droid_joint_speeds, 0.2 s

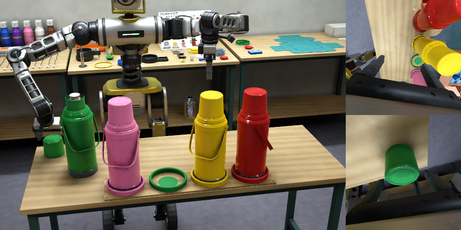R joints 37 71 -72 98 -96 85 30, 248 -383 83, -47 4 -88, -9 -100 0, 107. L joints 106 59 -88 101 -79 103 -60, 429 290 409, 0 0 -100, 97 -23 0, 97. Torso joints 467. Base. Camera 2056 -86 973, -90 13 -41, 14 99 -1

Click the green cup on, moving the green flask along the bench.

[-0.09, -0.15, -0.05, -0.25, -0.06, -0.14, -0.06, 0.10, 0.00, 0.00, 0.00, 0.00, 0.00, 0.00, 0.00, 0.12, 0.000, 0.000, 0.000, 0.00]
